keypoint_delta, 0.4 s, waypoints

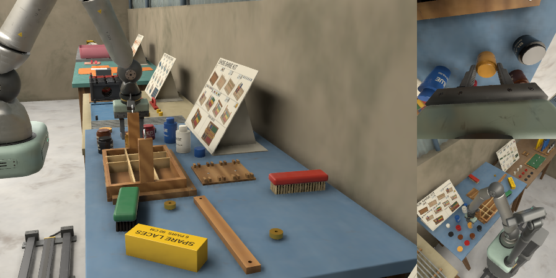R -256 395 1396, -5 98 20, -97 0 -26, 48. Base. Camera 441, 0 28 96, 100 0 0

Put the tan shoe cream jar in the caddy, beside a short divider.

R500462500491500498510500503 B500500500
